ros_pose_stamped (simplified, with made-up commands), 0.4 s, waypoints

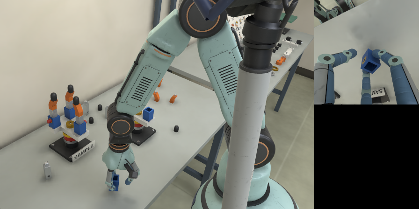R 270 185 863, 0 1 -100, 78 63 0, 37, tips 0 -32 146, 21 11 151, -21 11 151. Base. Camera -135 672 1609, 43 -70 -57, -81 -58 11
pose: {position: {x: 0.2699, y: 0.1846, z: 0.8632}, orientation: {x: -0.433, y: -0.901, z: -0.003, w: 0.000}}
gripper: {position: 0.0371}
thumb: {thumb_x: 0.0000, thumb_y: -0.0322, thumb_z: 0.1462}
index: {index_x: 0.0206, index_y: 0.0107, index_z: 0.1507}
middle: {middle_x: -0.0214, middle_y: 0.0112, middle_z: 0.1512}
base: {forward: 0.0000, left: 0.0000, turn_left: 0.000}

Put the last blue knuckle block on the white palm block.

pose: {position: {x: 0.3244, y: 0.1156, z: 0.8981}, orientation: {x: -0.708, y: -0.706, z: 0.001, w: -0.002}}
gripper: {position: 0.0221}
thumb: {thumb_x: 0.0000, thumb_y: -0.0323, thumb_z: 0.1463}
index: {index_x: 0.0134, index_y: 0.0094, index_z: 0.1487}
middle: {middle_x: -0.0143, middle_y: 0.0098, middle_z: 0.1494}
base: {forward: 0.0001, left: -0.0002, turn_left: 0.000}
